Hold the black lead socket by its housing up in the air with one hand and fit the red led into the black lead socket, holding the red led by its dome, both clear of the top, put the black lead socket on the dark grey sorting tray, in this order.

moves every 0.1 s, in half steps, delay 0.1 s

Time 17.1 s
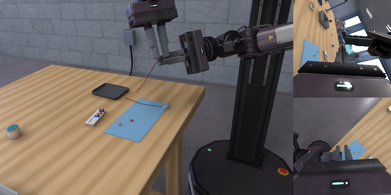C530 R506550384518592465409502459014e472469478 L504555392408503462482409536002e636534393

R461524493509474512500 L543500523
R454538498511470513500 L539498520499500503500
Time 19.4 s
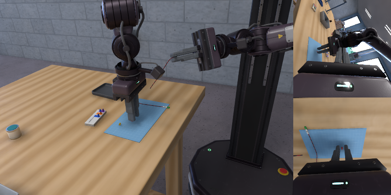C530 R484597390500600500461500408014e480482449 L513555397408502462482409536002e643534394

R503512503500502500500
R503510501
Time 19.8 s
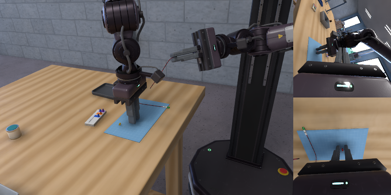C530 R484600390500600500461500408014e481484448 L513555397408502462482409536002e643534393

hold
R503498501500500500492
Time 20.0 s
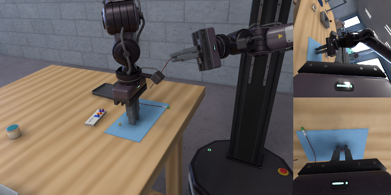C530 R484600390500600500461500408014e481484448 L513555397408502462482409536002e643534394

hold
hold
hold
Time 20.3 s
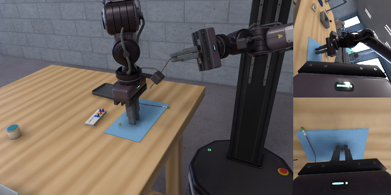C530 R484600390500600500461500408014e481484448 L513555397408502462482409536002e643534394

hold
hold
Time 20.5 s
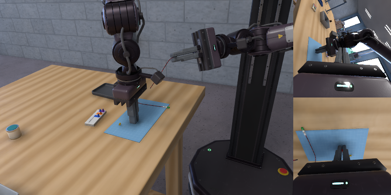C530 R484600390500600500461500408004e481484448 L513555397408502462482409536002e643534394

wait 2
R503492501500500500497 L502498499496502501504
R503482501 L500496500491506503500
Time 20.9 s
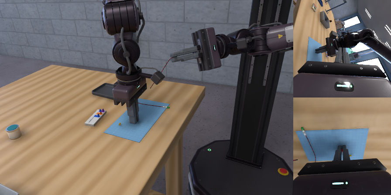C530 R484600390500600500461500408004e481484448 L513555397408502462483409537002e643534394

R503470503 L498494501481510505500
R503462508497498499504e488474513 L498492501473514508500
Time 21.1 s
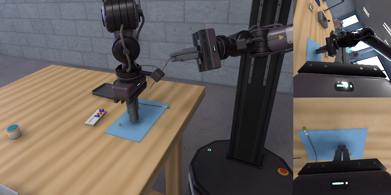C530 R484598390500600500461500408004e480483449 L513555397406499465485410542002e643534393

R502458518495496493500 L496490501469518509500
R505456530495492487504 L496490501467518510500
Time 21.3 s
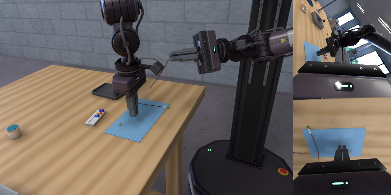C530 R484593391501600499462499408003e479480451 L512554397405492471491415552002e642533390

R506456540494490483500 L495490504467518510500
R506458545490488480500 L497490503467516510500
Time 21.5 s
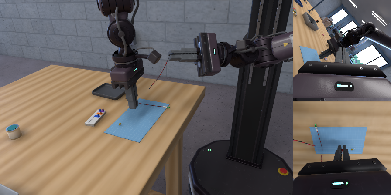C530 R485589395507600497465499406004e476477456 L511553397403486479498423563002e641531387

R507460542490486480500 L497490503469518509500
R510462539490486480500 L496492501469518509500
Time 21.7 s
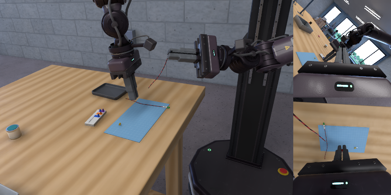C530 R485584400515599493469498405004e474475465 L510552397403480487505431572002e640530385

R511464534490488480500 L498492501467518510500
R510464533490488480500 L499492503467518510500
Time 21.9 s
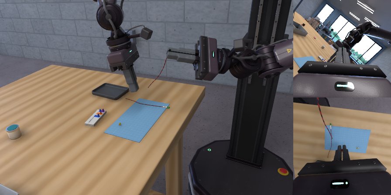C530 R486580404523597491474497403004e472473472 L510551397403476497512441580002e639528382

R510466528490488478500 L497492503469516509500
R512466526492488477500 L497492503469516509500
